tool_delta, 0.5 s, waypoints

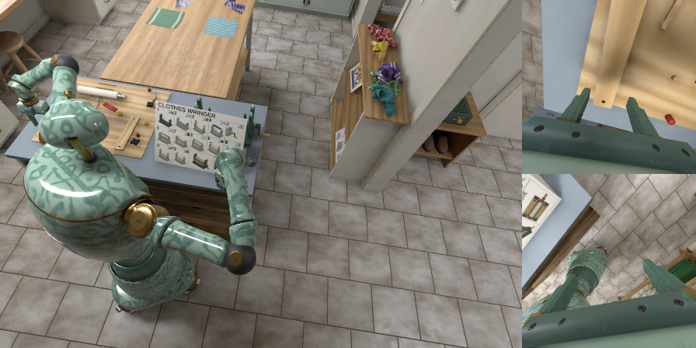R -28 946 519, 1 100 0, 77 0 -64, 110. L -956 1145 966, 0 98 -17, 100 0 -1, 62. Base. Camera 1219, 7 84 54, 100 -9 0

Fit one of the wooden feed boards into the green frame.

R500500500 L514497506500499500500 B500500500
